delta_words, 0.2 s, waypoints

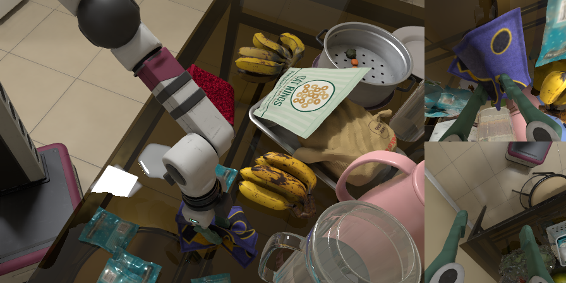R -501 478 -76, 0 100 0, 92 0 40, 100. L 81 691 262, 31 94 -15, 42 0 91, 20. Camera 1459, 8 83 56, 99 -10 0

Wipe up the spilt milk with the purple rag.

R right 1 L down 1 tipaway 0 close 10
